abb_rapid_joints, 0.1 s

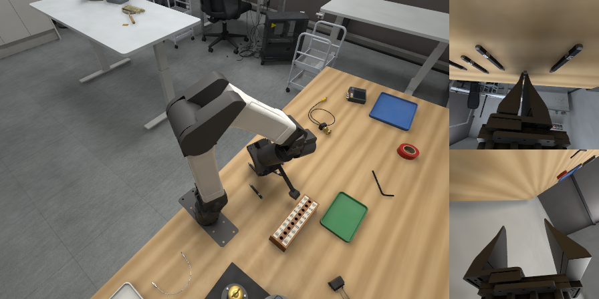R joints -15 -78 164 26 73 15, 272 -294 910, 93 5 -36, 8 93 35, 75. L joints 20 -6 135 56 124 99, 273 285 820, 12 55 -83, -98 22 0, 5. Camera -106 55 1441, 45 46 -76, 72 -70 0
T_ROB_R: MoveAbsJ [-15.1,-78.0,164.0,25.9,73.0,15.2], vmax, fine, tool0;
T_ROB_R: g_MoveTo 75.0;
T_ROB_L: MoveAbsJ [20.0,-6.0,135.3,55.9,124.0,98.9], vmax, fine, tool0;
T_ROB_L: g_MoveTo 4.7;

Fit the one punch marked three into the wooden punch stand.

T_ROB_L: MoveAbsJ [17.4,-9.8,131.3,60.7,118.8,96.4], vmax, fine, tool0;
T_ROB_L: g_MoveTo 0.0;
